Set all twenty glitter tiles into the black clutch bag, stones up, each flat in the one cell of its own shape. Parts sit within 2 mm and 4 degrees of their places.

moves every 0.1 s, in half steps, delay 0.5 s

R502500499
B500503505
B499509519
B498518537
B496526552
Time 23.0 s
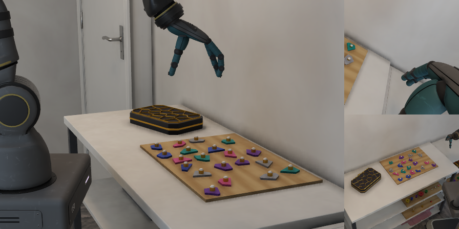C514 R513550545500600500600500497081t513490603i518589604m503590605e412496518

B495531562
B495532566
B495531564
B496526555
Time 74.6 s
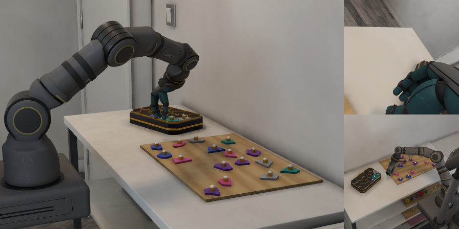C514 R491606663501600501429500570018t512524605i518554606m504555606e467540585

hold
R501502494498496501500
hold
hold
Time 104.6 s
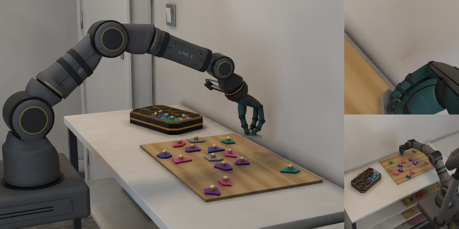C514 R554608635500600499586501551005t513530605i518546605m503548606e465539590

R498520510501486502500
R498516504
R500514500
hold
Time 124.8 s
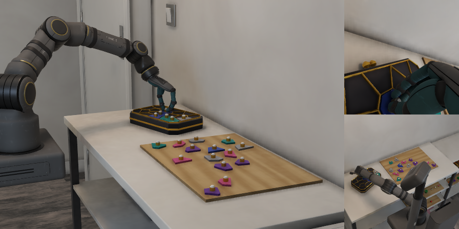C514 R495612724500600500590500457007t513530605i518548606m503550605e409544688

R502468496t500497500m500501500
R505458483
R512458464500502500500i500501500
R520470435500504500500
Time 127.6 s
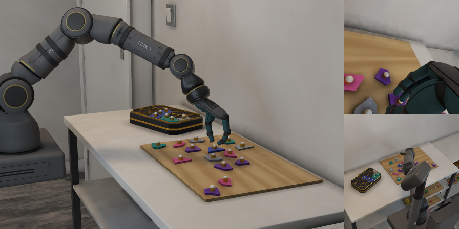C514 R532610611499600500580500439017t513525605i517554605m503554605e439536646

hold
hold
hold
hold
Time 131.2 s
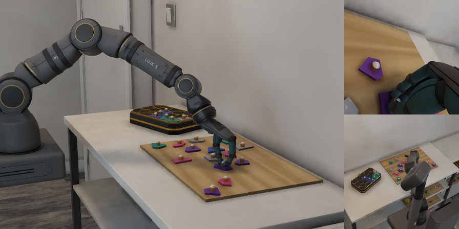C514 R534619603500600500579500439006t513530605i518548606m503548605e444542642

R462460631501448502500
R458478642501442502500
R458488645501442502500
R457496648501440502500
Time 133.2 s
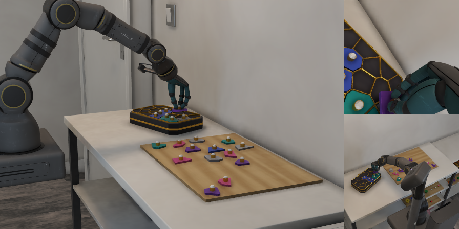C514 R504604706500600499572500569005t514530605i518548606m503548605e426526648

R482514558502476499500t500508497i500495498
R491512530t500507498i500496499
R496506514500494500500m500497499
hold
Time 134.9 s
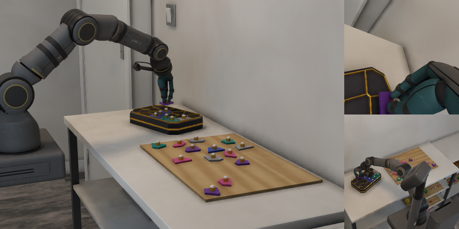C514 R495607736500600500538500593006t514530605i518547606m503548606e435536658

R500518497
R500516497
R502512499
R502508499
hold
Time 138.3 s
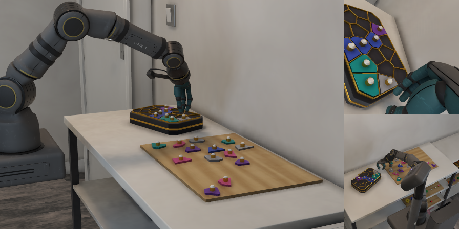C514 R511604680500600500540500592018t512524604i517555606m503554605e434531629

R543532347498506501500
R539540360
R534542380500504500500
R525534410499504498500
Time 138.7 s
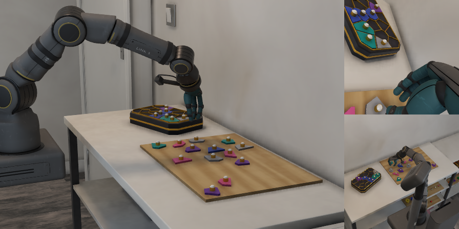C514 R517604658500600501543499590018t512524604i517555606m503554605e435533622

R518528437
R511518466
hold
R502502496
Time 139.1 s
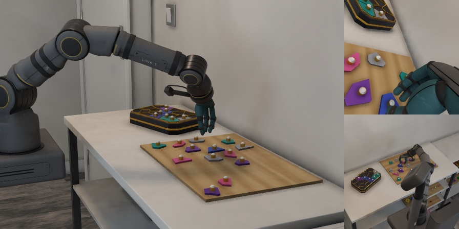C514 R525609631500600500546500589018t512524604i517555606m503554605e441545612

hold
hold
hold
hold
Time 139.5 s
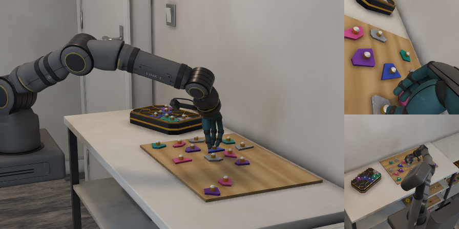C514 R528613620500600500547500588018t512524604i517555606m503554605e443550610

R500498503
hold
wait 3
R500512500
R498524501
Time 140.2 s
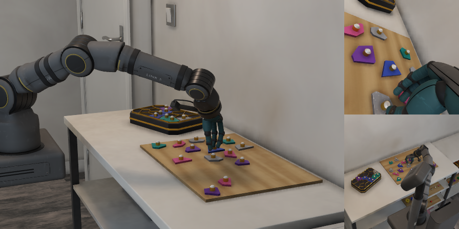C514 R528614620500600500547500588018t512524604i517555606m503554605e443550610

R498532501
R498530501
R500522500
R500516500
hold
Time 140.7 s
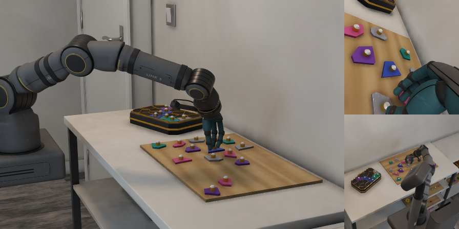C514 R528614620500600500547500588018t512524604i517555606m503554605e443550610

hold
hold
hold
Ri501499499
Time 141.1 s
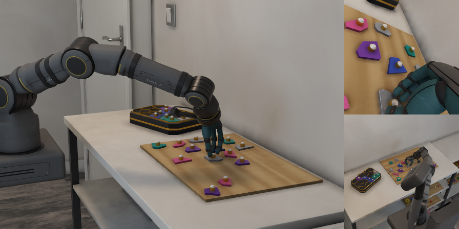C514 R528619620500600500547500588018t512524604i517555606m503554605e444552609

Rt500504500i501493499m500496500
Ri500494500
Rt500504500m500496500
Rt500504500i500495500m500495500
Rt500504500i500494500
Rt500499500i500494500m500495500
Rt500503499i500498499m500500499
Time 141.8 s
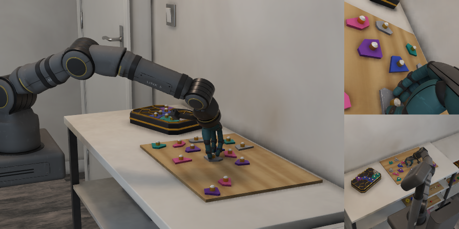C514 R528620620500600500547500588014t512525604i518551605m503552605e444552609

Rt501508498i499497498m501499499
R500496500t501509497
R500486500t501509498i500497499m500498500
R499470508501504502500t501506499
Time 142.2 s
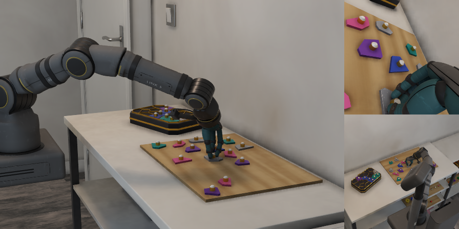C514 R528620620500600500547500588007t513528605i518547606m503548606e444552609

R499456524501512502500t500505499m500497499
R496442549500524500500
R493434580500538500500
R490438608500552500500
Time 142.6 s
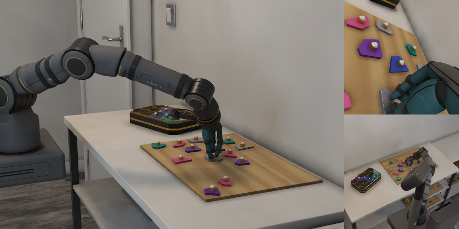C514 R528619620500600500547500588006t513529604i517547606m504549605e444552609

R486450632500564500500t500506498i499496498m500496498
R483468645500570500500t500507498
R484484652500574500500i499496498
R484494652500574500500t501508498
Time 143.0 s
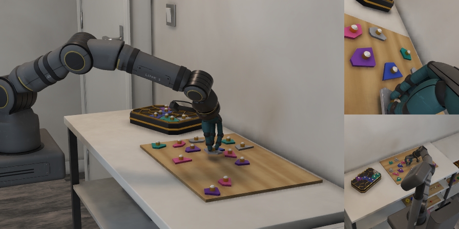C514 R527612625500600500554500584006t513529605i518546606m503548606e440543613

R485498653502574499500
R484496655502574499500
R485496656500574497500
R486494655499576498500
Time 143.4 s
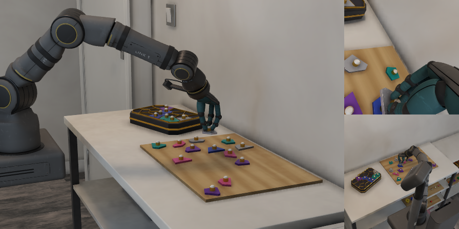C514 R525605646499600500580501560005t513529605i518546605m503548605e432530627

R486494655497576497500
R487494647497572497500
R489498632497564497500
R490506606497552497500
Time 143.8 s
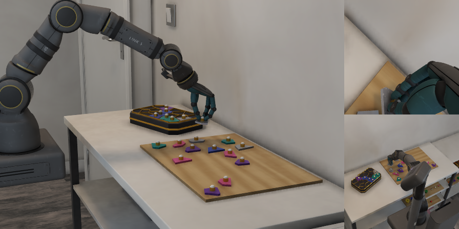C514 R522605671498600501598502522005t513529605i518546605m503548605e427527650

R490514577499538498500
R492516548499524498500
R496510524t499507498
hold
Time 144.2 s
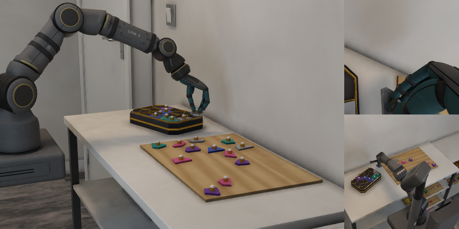C514 R520604696499600501598501480005t513529605i518546605m503548605e424537673

hold
hold
hold
hold
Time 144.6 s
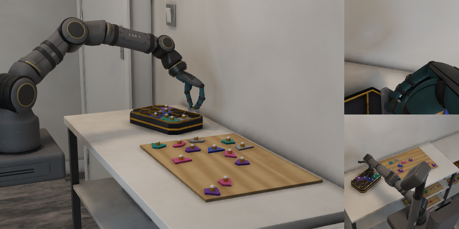C514 R519606708500600500592500461005t513529605i518546605m503548605e425545679

hold
R502498496
hold
hold
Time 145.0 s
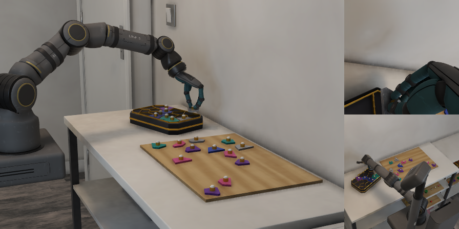C514 R518606709500600500591500459005t513529605i518546605m503548605e425547680

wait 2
R500508497501496502500
R500516497501492502500
R500522497500492500500
R502522499500494500500
R502520499500496500500
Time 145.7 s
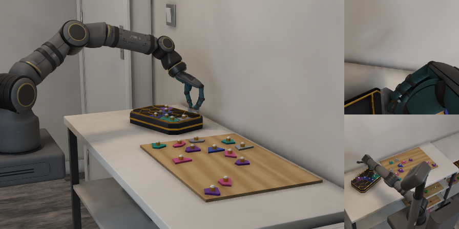C514 R519606709500600500591500459005t513529605i518546605m503548605e425546680

R502516499
R502512499
R500508500
hold
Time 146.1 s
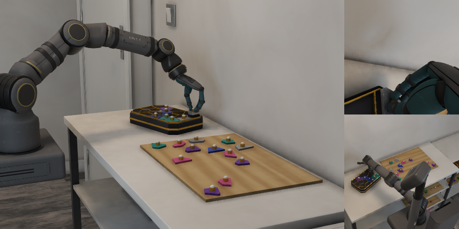C514 R519609709500600500593500463005t513529605i518546605m503548605e425546680

hold
R500500497
hold
hold
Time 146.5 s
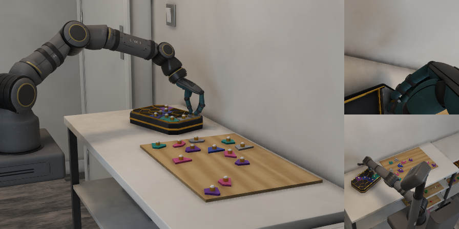C514 R519612709500600500593500464005t513529605i518546605m503548605e426547680

hold
Rt500506498i500497499
R502498499t500502500i500499500m500499500
Rt500499500i500501500m500501500
Rt500499500i500501500
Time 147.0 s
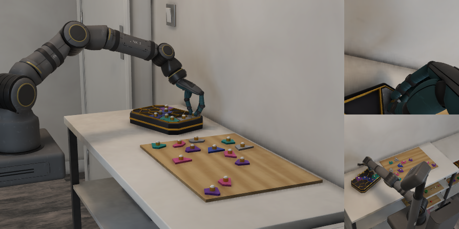C514 R519612709500600500593500464005t513529605i518546605m503548605e426547680

Rt500498500i500502500m500502500
R499496498t500498500i500503500m500503500
R499482498t500495500i500506500m500506500
R502468496t500497500i500506500m500504500
R509458485
R516458469
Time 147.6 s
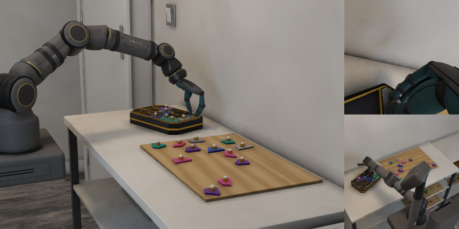C514 R519612709500600500593500464009t513527605i518547605m503549605e426547680

R527470445m501500500
R540482422500498500500
R551494397
R559498383500496500500t500501500
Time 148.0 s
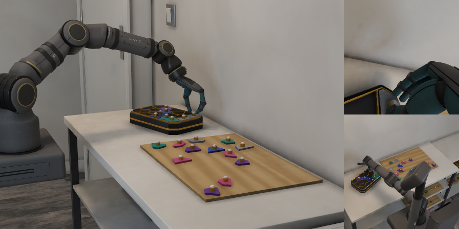C514 R519609709500600500593500464017t513524605i518553605m503554606e425546680

R563500372
R565500370500496500500
R566498369
R565500370
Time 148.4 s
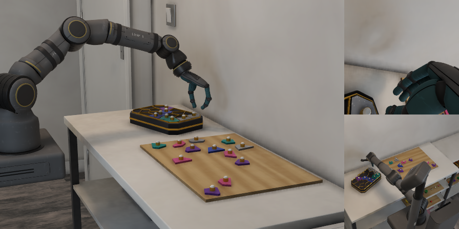C514 R525604698500600500593500464018t513524605i518554605m504554606e428543675

R566514369500498500500
R563532372500496500500
R558540384
R549542399
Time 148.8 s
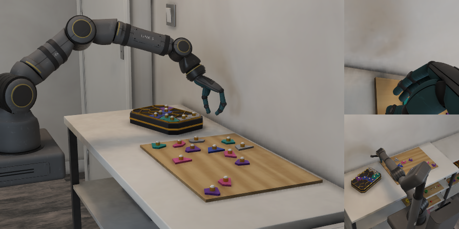C514 R535604677499600500594501466017t513525605i518554605m504554606e435542666

R536534424500498497500
R527526447
R515516470
hold
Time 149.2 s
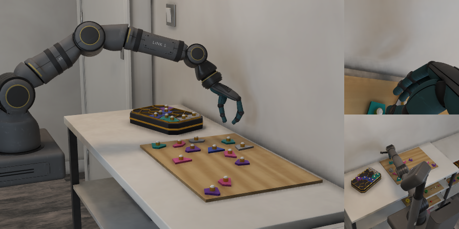C514 R546608656499600500595501468017t513525605i518554605m504554606e444547655

R502502496500500500500
hold
hold
hold
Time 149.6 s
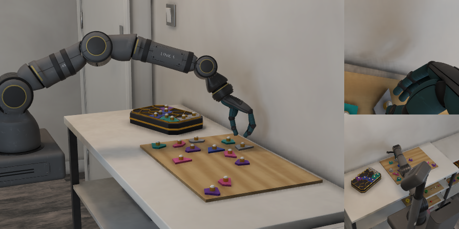C514 R551613646500600500595500469017t513525605i518554605m504554606e448552650

R500512500
R501524502
R501532502
R501530502
R500522500
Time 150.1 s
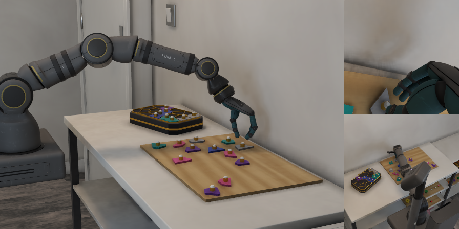C514 R551614645500600500595500469017t513525605i518554605m504554606e448552649

R500516500
R500508500
hold
hold
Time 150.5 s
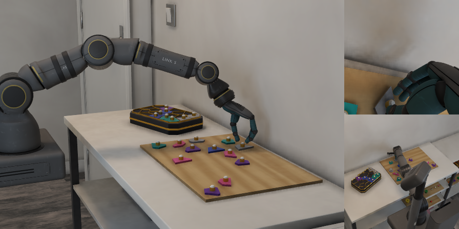C514 R551618646500600500595500469017t513525605i518554605m504554606e449554650

Rt500504500i500497500m500497500
Rt500506500i500494500m500494500
Rt500506500
Rt500506500i500494500
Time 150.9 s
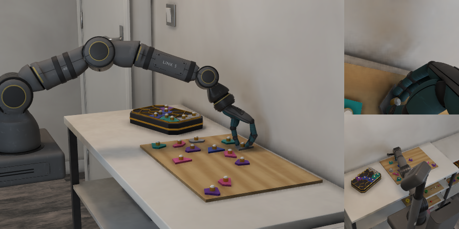C514 R551620646500600500595500469017t513525605i518554605m504554606e449555650

Rt500507499i500494499m500500499
Rt500504499i500498499m500498499
Rt501508497i499496498m500496498
Rt501508497i499496498m500495498
R499500498t501509497i499495498m500495498
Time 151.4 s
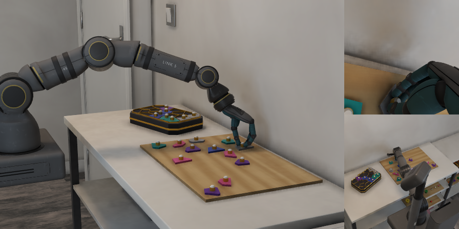C514 R551620646500600500595500469008t513529605i518549606m504550606e449555650

R499490498
R498480501500498500500
R494462512500490500500t500506498i500497499m500496499
R487450528500480500500
R473438553500464500500
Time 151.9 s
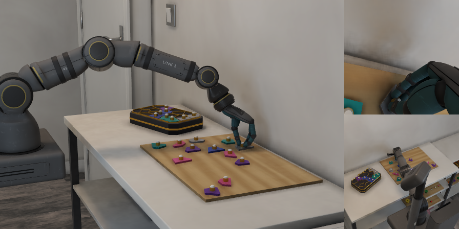C514 R551620646500600500595500469006t513531605i518548605m503550606e449555650

R461434575500448500500
R450442597500432500500
R443458611500422500500t500507498
R438476620501414502500t500508498i499496499
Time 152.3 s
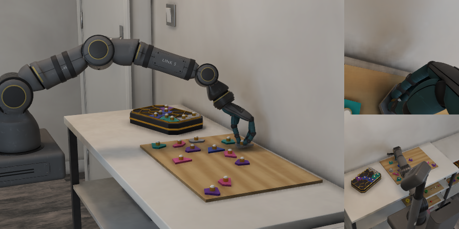C514 R551616647500600500596500471006t513531605i518548605m503550606e448551650

R436488624501412502500
R436494624501412502500
R436496624500412500500m501496498
R436498624503412500500
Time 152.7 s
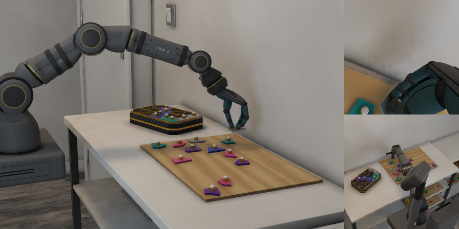C514 R544606659500600500600500501006t513530605i518548605m503549606e442540648

R436498624503410500500
R437498626503410500500
R437500623501412502500
R441502612501420502500
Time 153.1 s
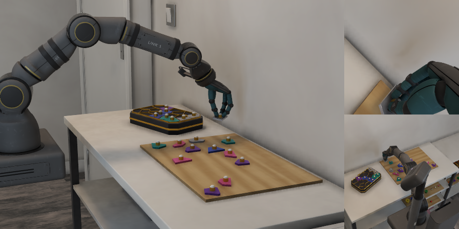C514 R534604679500600499588500548006t513531605i517548605m503550606e440537644

R450504594501432502500
R463510571501450502500
R475514549501464502500t500506498i500497499m500496499
R486512527
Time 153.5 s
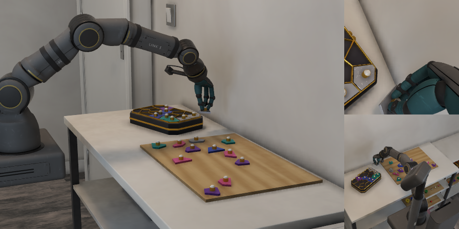C514 R523604700500600500554500584006t513530605i517547605m504550606e443542644

hold
R498500504502498499500
hold
hold
